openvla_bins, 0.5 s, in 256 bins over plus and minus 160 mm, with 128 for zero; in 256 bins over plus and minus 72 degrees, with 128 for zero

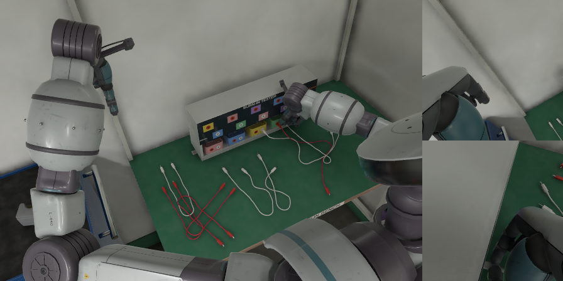R 338 -70 1605, -39 54 75, 89 0 46, 0, tips 24 44 133, 27 68 136, 9 56 79. L -280 -126 951, 8 68 73, 43 63 -64, 84, tips 22 14 152, 22 -126 154, 8 -55 93. Base. Camera 1190, -8 -68 -73

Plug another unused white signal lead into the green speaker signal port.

125 123 132 128 128 128 1 128 128 128 128 128 128 128 128 128 128 128 128 128 128 128 179 128 128 128 128 128 128 128 128 128 128 128 128
